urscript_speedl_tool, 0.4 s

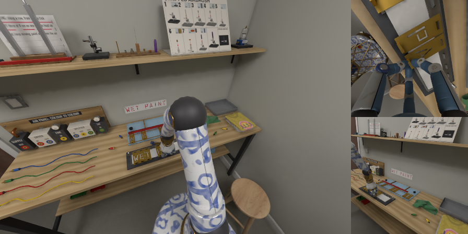R -54 690 480, -5 98 21, 59 -14 80, 5, tips 0 -9 145, 11 6 147, -8 3 145. Base. Camera 1577, 0 62 78, 100 0 0

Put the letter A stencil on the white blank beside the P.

speedl(in_tool([-0.002, -0.002, 0.011, 0.00, 0.00, 0.00]), a=5)
rq_move(248)
set_thumb([-0.001, -0.011, 0.004])
set_index([0.031, 0.016, 0.015])
set_middle([-0.022, 0.007, 0.011])
set_base([0.000, 0.000, 0.000])
